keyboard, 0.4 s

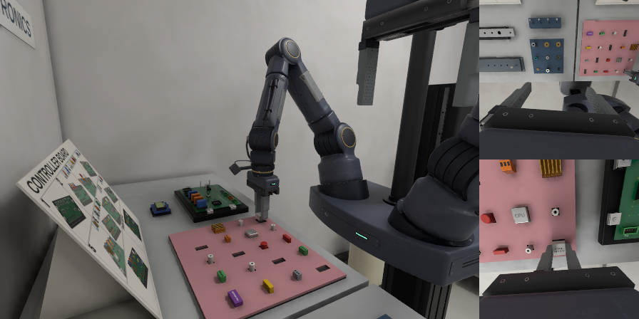R 68 320 715, 0 100 0, -44 0 90, 24. L 198 -11 310, 0 100 0, -35 0 94, 110. Base. Camera 347, 0 21 98, 100 -1 0

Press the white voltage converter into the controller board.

R> a42 r39 w32 x24
